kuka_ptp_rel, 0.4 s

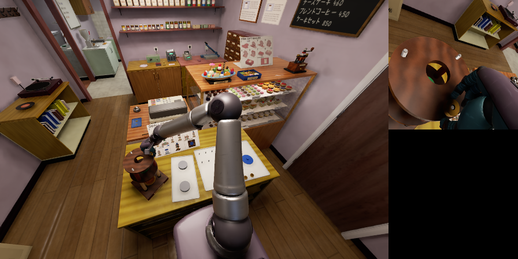R joints 14 46 46 100 -32 16 -13, 540 245 322, 0 -2 -100, 58 81 -2, 21, tips 15 22 124, 15 72 125, 6 43 74, -10 40 66, -21 39 60. Torso joints 909. Base. Camera 21 130 978, 68 -22 -70, -30 -95 0

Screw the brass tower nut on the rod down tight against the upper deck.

PTP_REL {A1 3.40, A2 17.82, A3 16.32, A4 -14.80, A5 -0.96, A6 29.51, A7 -37.23}
GRIP(20.6)
